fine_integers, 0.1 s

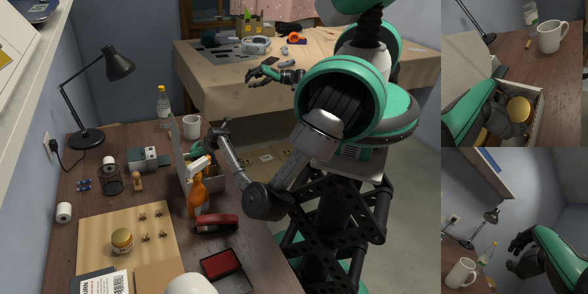R 467 -286 265, 75 34 -57, 51 24 82, 13, tips 15 33 124, 24 61 125, 7 61 125, -10 40 66, -22 39 59. L 478 72 64, -4 -25 -97, -100 -4 5, 35, tips 15 -14 124, 15 -83 125, 6 -45 62, -10 -43 56, -22 -42 51. Base. Camera -51 871 821, 40 -70 -58, -87 -50 0
46691,-28568,26525,12985,20247,10588,1315,1523,3265,12426,2411,6085,12509,655,6074,12514,-998,4034,6579,-2159,3943,5949,47837,7212,6416,21204,-20188,2101,3550,1514,-1380,12445,1499,-8348,12549,641,-4512,6226,-1039,-4329,5567,-2192,-4157,5072,0,0,0

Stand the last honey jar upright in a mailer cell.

46698,-28570,26525,12985,20247,10588,1336,1519,3273,12426,2409,6090,12508,658,6080,12511,-1011,4008,6552,-2085,3925,5867,47847,7206,8486,21203,-20188,2107,3549,1515,-1423,12455,1497,-8359,12550,641,-4474,6305,-1062,-4361,5543,-2119,-4069,5132,6,-11,-3
